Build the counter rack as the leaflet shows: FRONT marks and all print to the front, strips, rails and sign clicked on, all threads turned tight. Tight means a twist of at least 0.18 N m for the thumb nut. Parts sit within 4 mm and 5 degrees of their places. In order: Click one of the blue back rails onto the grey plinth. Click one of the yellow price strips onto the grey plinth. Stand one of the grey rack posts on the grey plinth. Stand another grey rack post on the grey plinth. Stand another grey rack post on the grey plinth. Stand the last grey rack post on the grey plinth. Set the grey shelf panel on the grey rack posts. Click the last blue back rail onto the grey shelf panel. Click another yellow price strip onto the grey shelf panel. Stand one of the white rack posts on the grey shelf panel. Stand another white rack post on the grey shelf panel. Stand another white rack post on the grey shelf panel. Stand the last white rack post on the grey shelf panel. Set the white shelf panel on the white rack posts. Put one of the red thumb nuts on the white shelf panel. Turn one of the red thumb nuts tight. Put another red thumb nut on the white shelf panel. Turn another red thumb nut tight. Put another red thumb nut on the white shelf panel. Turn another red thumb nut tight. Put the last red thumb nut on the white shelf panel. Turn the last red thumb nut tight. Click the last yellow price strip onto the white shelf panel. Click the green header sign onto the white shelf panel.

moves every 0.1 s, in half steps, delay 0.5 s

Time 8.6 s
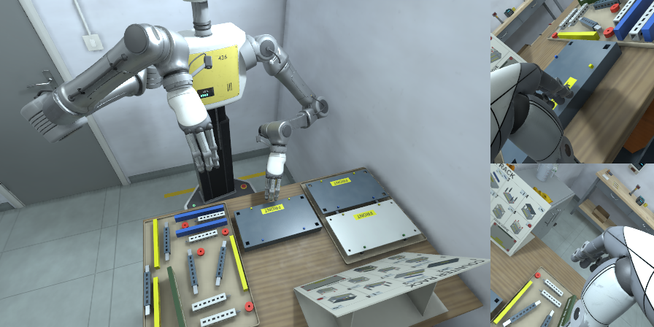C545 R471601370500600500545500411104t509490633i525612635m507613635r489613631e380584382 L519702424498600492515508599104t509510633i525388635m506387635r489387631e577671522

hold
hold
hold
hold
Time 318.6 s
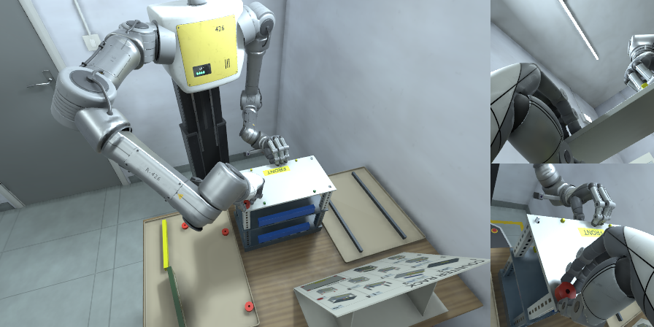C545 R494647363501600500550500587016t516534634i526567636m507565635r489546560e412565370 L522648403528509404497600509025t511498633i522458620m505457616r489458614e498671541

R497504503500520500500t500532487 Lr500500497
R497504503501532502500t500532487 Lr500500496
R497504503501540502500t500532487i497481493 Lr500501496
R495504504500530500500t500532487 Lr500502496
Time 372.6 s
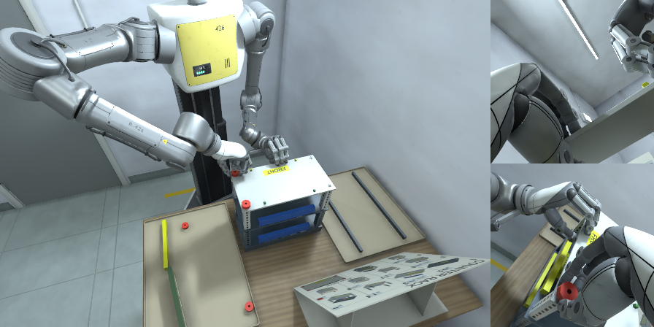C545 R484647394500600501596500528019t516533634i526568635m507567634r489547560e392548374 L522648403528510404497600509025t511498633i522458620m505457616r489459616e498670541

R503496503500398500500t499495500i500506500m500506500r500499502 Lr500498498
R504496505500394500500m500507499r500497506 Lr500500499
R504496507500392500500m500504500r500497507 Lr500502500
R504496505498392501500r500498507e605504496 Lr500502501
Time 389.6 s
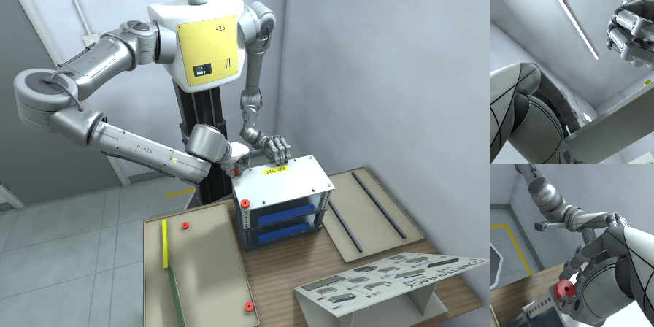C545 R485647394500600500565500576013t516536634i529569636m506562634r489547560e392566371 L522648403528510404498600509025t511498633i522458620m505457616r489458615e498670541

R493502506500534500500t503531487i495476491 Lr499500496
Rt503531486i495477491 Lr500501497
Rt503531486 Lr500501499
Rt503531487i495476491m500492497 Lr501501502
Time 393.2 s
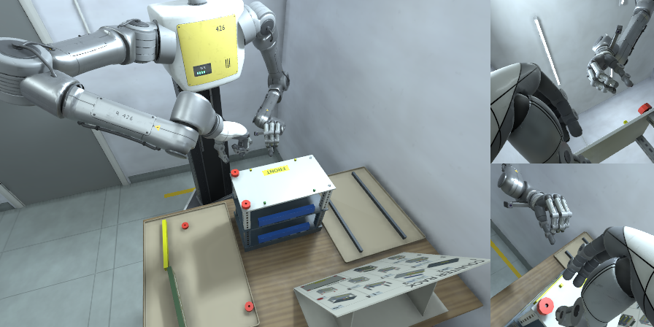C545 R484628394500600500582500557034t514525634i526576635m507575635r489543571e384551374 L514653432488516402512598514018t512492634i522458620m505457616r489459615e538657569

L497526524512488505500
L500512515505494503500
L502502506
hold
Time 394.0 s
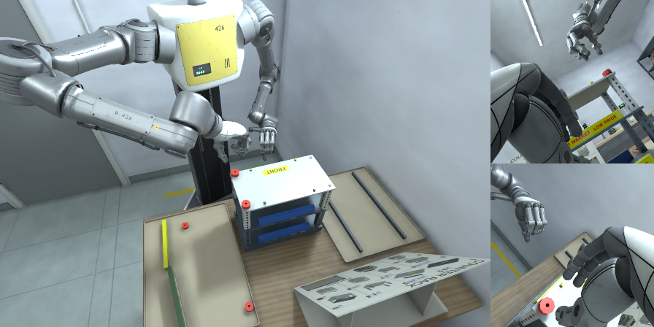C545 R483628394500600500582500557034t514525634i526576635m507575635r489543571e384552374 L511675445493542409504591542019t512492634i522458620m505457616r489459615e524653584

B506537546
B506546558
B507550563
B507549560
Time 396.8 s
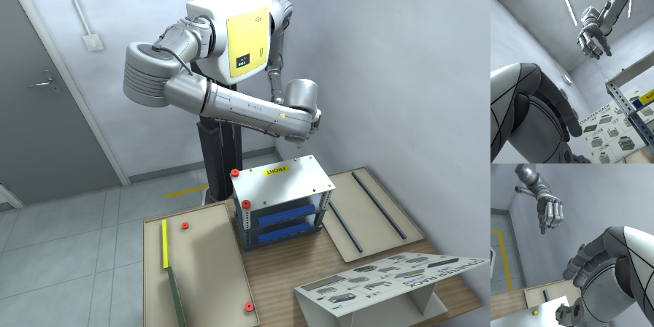C545 R538630411505600497546501589034t514525634i526575635m507575635r489543571e447556376 L556675480518542411492591541019t512492634i522458620m505457616r489459615e530653617

R472510440489462499500
R472510440490462501500
R472510442490462501500
R473510443490462501500e516496499
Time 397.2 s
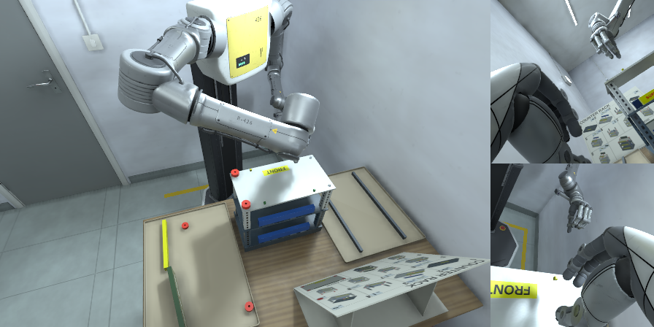C545 R531632397510599493520505598034t514525634i526575635m507575635r489543571e443559376 L556675480518542411492591541019t512492634i522458620m505457616r489459615e530653617

R473510443490462503500
R473512443488462503500
R473512445488462503500
R473512445488462503500
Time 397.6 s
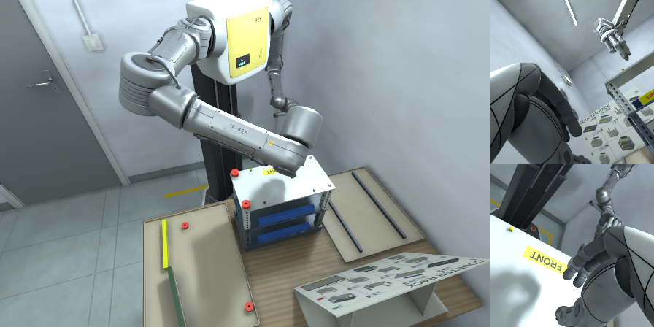C545 R525634383514599491493510599034t514525634i526575635m507575635r489543571e444560376 L556675480518542411492591541019t512492634i522458620m505457616r489459615e530653617

R473512445488462503500
R473514445489462505500
R475514445491462505500
R475516445491464505500
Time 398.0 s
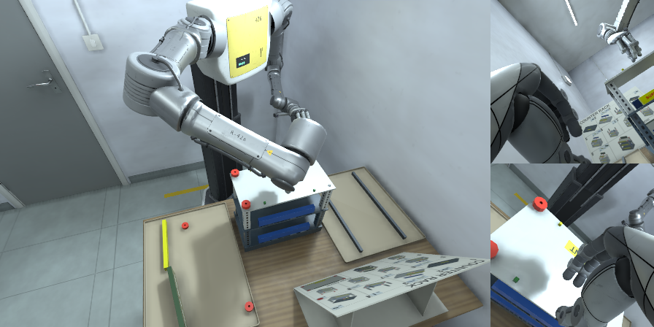C545 R519637371516598489466516593034t514525634i526575635m507575635r489543571e446560376 L556675480518542411492591541019t512492634i522458620m505457616r489459615e530653617

R476518447490464507500
R476522447490462507500
R476522447492462507500
R474526449492462507500
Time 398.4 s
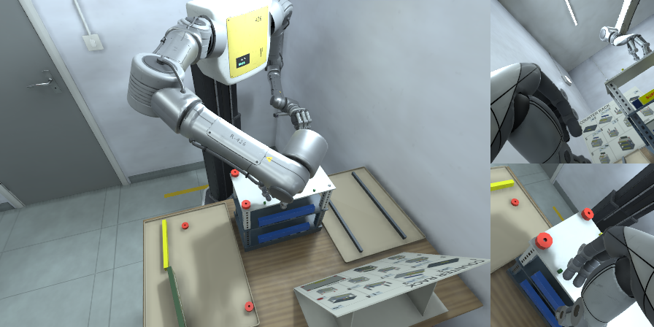C545 R514640359518598487442521579034t514525634i526575635m507575635r489543571e449561376 L556675480518542411492591541019t512492634i522458620m505457616r489459615e530653617

R477528451492462507500
R477530451492462509500
R477534451492462509500
R479538452494462508500
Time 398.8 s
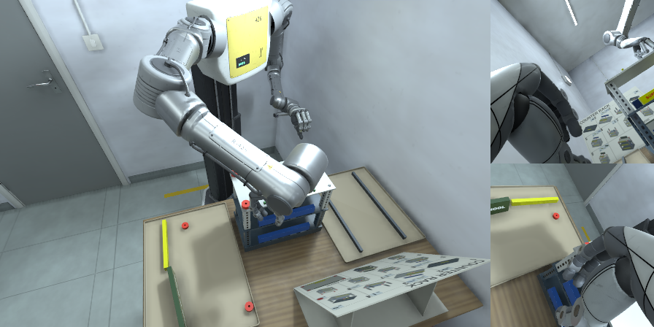C545 R509644347518598488422522559034t514525634i526575635m507575635r489543571e452562376 L556675480518542411492591541019t512492634i522458620m505457616r489459615e530653617

R481542456494462508500
R481546458494462508500
R484550461494462508500
R485554465496462507500
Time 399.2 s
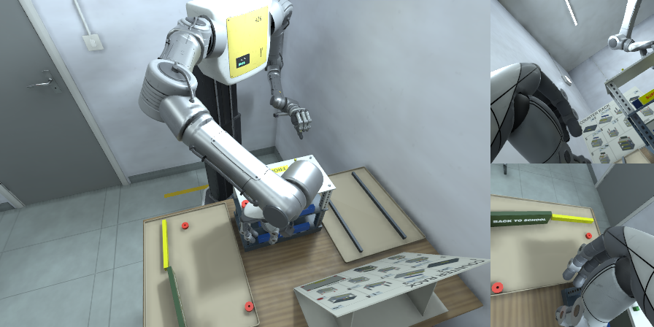C545 R503651336516598489408519535034t514525634i526575635m507575635r489543571e454564375 L556675480518542411492591541019t512492634i522458620m505457616r489459615e530653617

R486558467496462507500
R487562470497460509500
R490566474498460509500
R494570479498462509500
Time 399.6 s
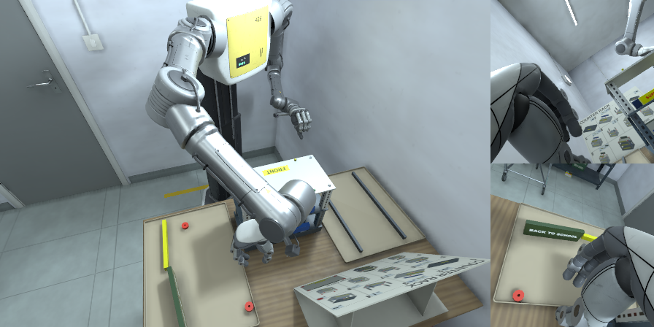C545 R499660326514599491401514508034t514525634i526575635m507575635r489543571e457569375 L556675479518542411492591541019t512492634i522458620m505457616r489459615e530653617

R494572481498462509500
R496576487500462508500
R497578490502462508500
R500572494502466506500
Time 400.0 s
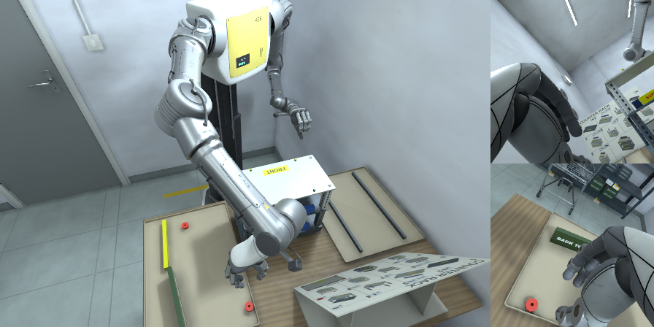C545 R495672318510599493402508481034t514525634i526575635m507575635r489543571e460576376 L556675480518542411492591541019t512492634i522458620m505457616r489459615e530653617

R501562496501472504500
R502550499499480504500
R503538503499486502500
R503520503
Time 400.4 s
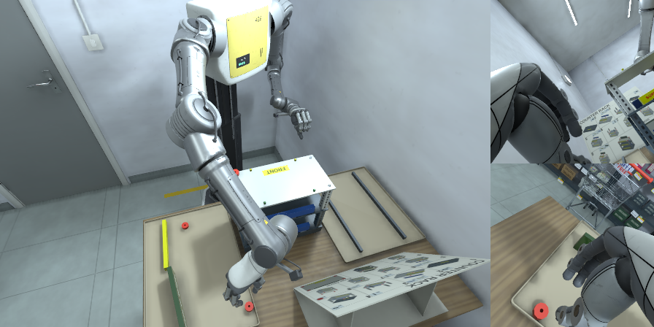C545 R493688314504600497411503455034t514525634i526575635m507575635r489543571e464587377 L556675479518542411492591541019t512492634i522458620m505457616r489459615e530653617

hold
hold
hold
hold
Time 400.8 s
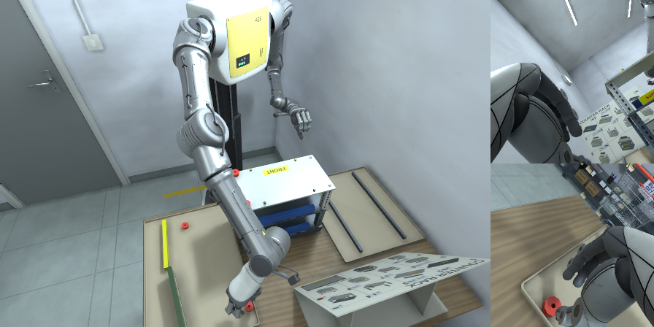C545 R493702313500600501422501438034t514525634i526575635m507575635r489543571e468597380 L556675479518542411492591541019t512492634i522458620m505457616r489459615e530653617

hold
R501494504
hold
hold
hold
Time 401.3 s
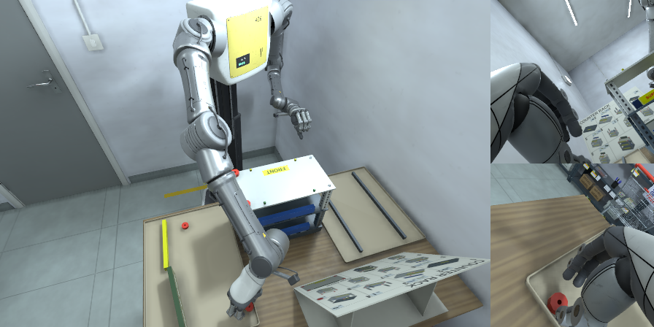C545 R493705313500600500423500436034t514525634i526575635m507575635r489543571e468600381 L556675480518542411492591541019t512492634i522458620m505457616r489459615e530653617

R501498502500494500500
R501500502500490500500
R501502502500486500500
R499502502500482500500
R499502502500480500500
R499502502500482500500
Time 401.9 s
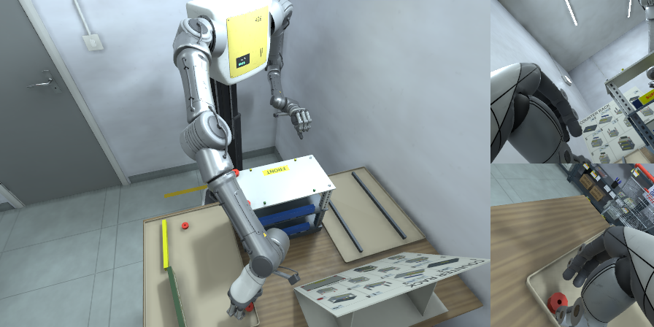C545 R493704313500600500423500436034t514525634i526575635m507575635r489543571e468599381 L556675480518542411492591541019t512492634i522458620m505457616r489459615e530653617

R501502502500486500500
R501502504500490500500
R501504504
R499506502
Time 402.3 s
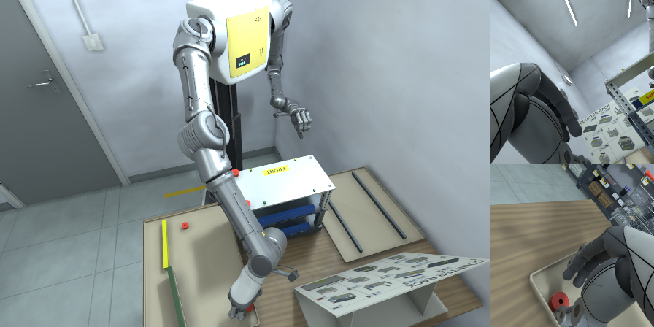C545 R493705312500600500430500428034t514525634i526575635m507575635r489543571e467598380 L556675480518542411492591541019t512492634i522458620m505457616r489459615e530653617

R496504499
R492500494
R490498488
R488498489
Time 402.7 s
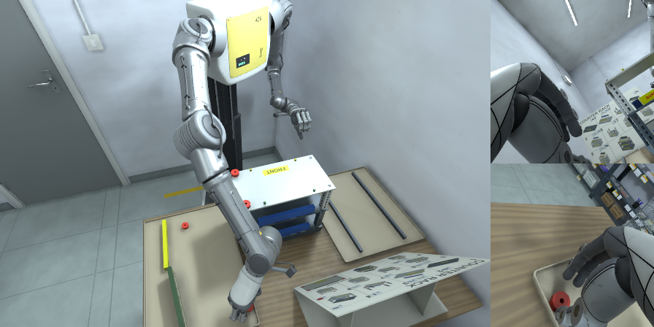C545 R493706312500600500438500421034t514525634i526575635m507575635r489543571e465597380 L556675480518542411492591541019t512492634i522458620m505457616r489459615e530653617

R489498491
R489496491
R495492497
R499484502
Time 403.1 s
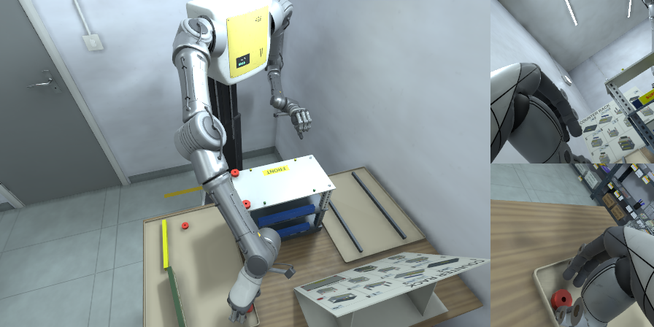C545 R492708312500600501439500421034t514525634i526575635m507575635r489543571e465599380 L556675480518542411492591541019t512492634i522458620m505457616r489459615e530653617

R505480509
R508480512
R507486510
hold
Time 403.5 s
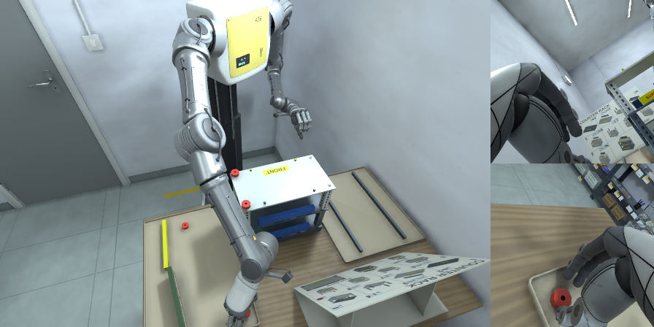C545 R490708309500600501439500421034t514525634i526575635m507575635r489543571e465600380 L556675479518542411492591541019t512492634i522458620m505457616r489459615e530653617

hold
hold
R499506502
R500512500
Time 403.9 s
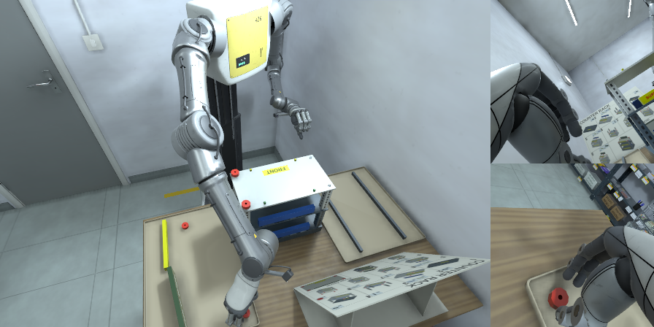C545 R491705310500600500439500421034t514525634i526575635m507575635r489543571e464597379 L556675479518542411492591541019t512492634i522458620m505457616r489459615e530653617

R500518500
R501518502
R499516502
R499510502
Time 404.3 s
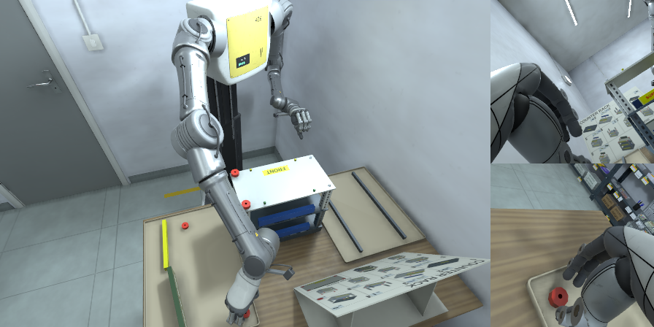C545 R492705310500600500439500421034t514525634i526575635m507575635r489543571e464596379 L556675479518542411492591541019t512492634i522458620m505457616r489459615e530653617

R501504504
hold
hold
hold
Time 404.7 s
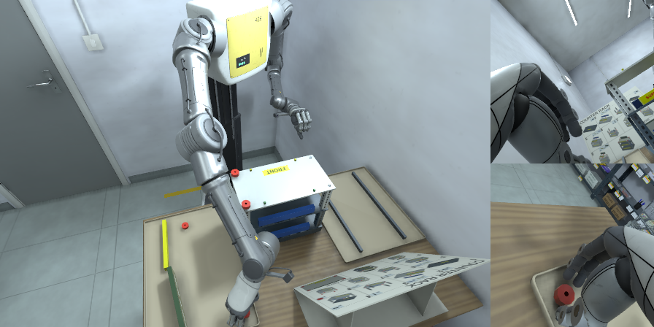C545 R492709310500600501439500421034t514525634i526575635m507575635r489543571e465601381 L556675479518542411492591541019t512492634i522458620m505457616r489459615e530653617

Rt501504500i500497500m500496500
Rt501506500i500495500m500495500
Rt501506500m500495500
Rt501505500i500495500m500495500
Rt501504500i500495500m500495500
Rt500500499i500495500m500495500
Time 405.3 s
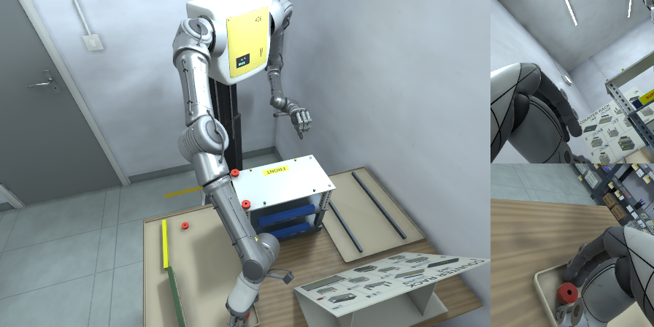C545 R492710310500600500439500421034t514525634i526575635m507575635r489543571e466603382 L556675480518542411492591541019t512492634i522458620m505457616r489459615e530653617

Rt500502499i499499499m500499499
Rt501510498i499497499m499498499r500500499
Rt502517496i499495499m499496498r500500497
Rt502519495i499492498m499493497
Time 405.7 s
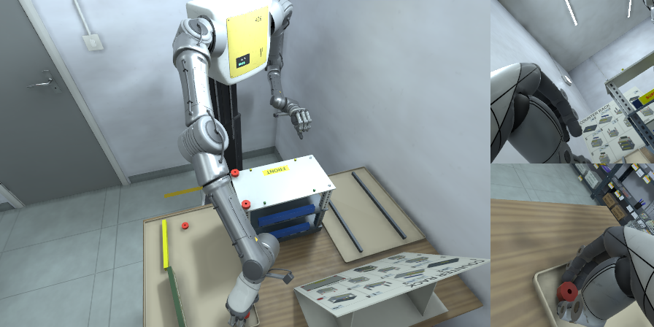C545 R492710309500600500439500421022t515531634i526570635m507569635r489543571e466603381 L556675480518542411492591541019t512492634i522458620m505457616r489459615e530653617

Rt501516495i498490497m500492497r500500497
Rt501516495i498489496m500491496r500500497
Rt501516495r500500497
Rt501517495m500492497r500500497
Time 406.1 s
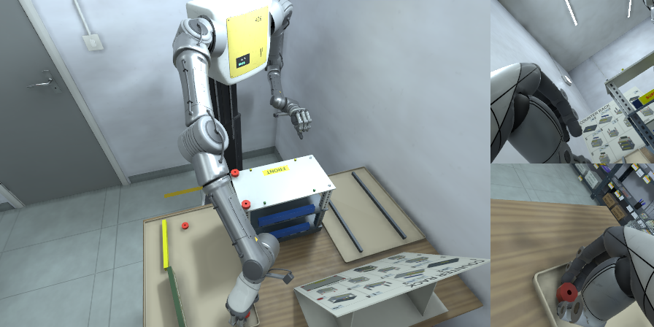C545 R492710309500600500439500421020t515531634i526569635m507567635r489543571e466603381 L556675480518542411492591541019t512492634i522458620m505457616r489459615e530653617

Rt501517494i498490497r500501497
Rt501517495r500501497
Rt501517494r500501497
R499490502t501517495r500501498
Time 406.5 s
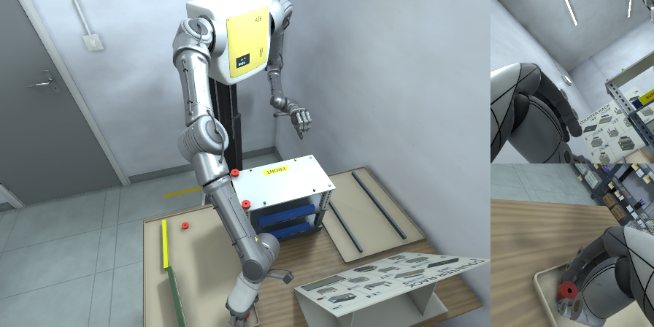C545 R492710309500600500439500421018t516534634i526569636m506567635r489543567e466603381 L556675480518542411492591541019t512492634i522458620m505457616r489459615e530653617

R499476502t501517495m500493497
R503458503500494500500t501517495r500502499e492456486
R509442508502488501500t501517495
R515424516507482502500t500517495
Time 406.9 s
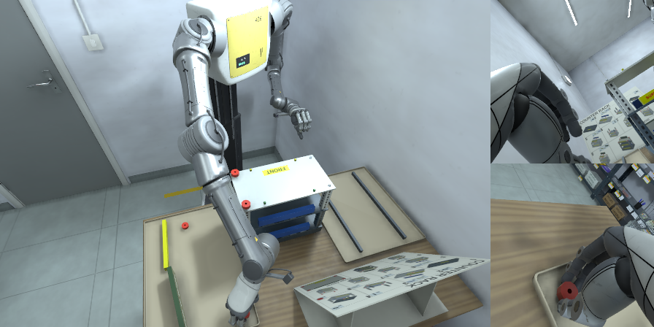C545 R492710309500600500439500421018t516534634i526568635m507566635r489544563e466603381 L556675479518542411492591541019t512492634i522458620m505457616r489459615e530653617

R527410527509476502500t500517495
R537402535509472503500t500517495
R546404543509468503500t500517494
R550408548509466503500t500517494
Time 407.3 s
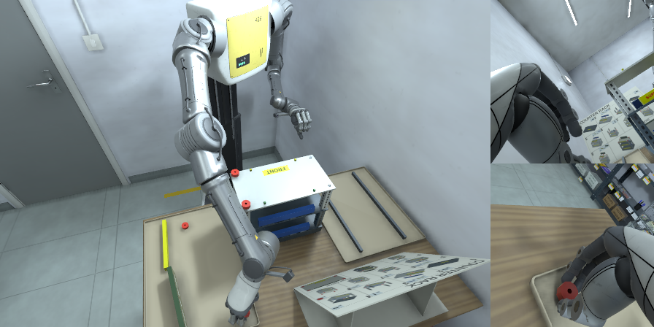C545 R492706309500600500440500420018t516534634i526568635m507566635r489546561e465598380 L556675479518542411492591541019t512492634i522458620m505457616r489459615e530653617

R553412553511464503500t500517495
R555416559511464503500t500517495
R556420563509464502500t500517495
R555424565508462500500t500517495
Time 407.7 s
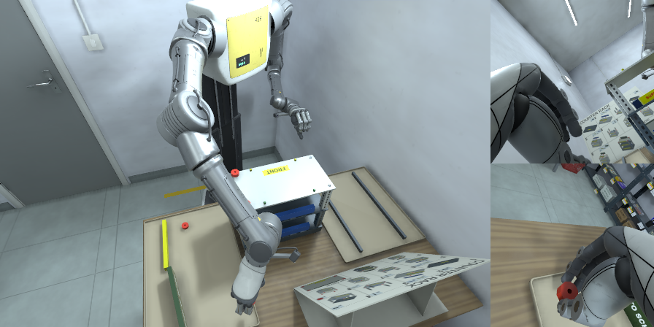C545 R497689314498600505454503411018t516533634i526568635m507566635r489547560e459580376 L556675479518542411492591541019t512492634i522458620m505457616r489459615e530653617

R556428569508462500500t500517495
R555432573506462500500t500517495
R552438578504460501500t500517495e502456508
R551444581504460499500t499517495
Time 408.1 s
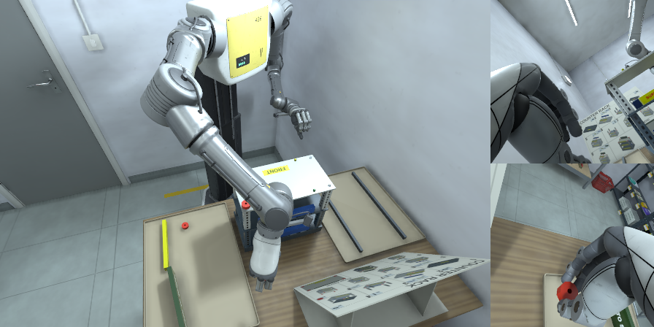C545 R507671324494599510477508403018t516533634i526568635m507566635r489547560e455565375 L556675479518542411492591541019t512492634i522458620m505457616r489459615e530653617

R550450585504462499500t499517495
R548454590503462497500t499517495
R544460593503462495500t499517495
R543464596503462495500t499517495
